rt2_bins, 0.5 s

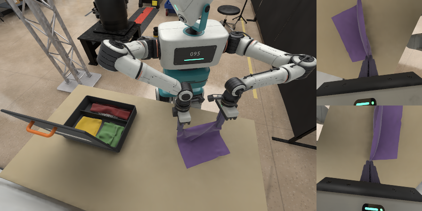R 395 -94 102, 12 0 -99, 99 1 12, 2. L 395 116 104, 12 0 -99, -99 -1 -12, 2. Base. Camera 746 -230 780, -61 4 -79, 10 99 -2

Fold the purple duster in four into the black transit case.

0 117 128 120 128 131 128 248 118 128 120 127 130 128 255 128 128 128
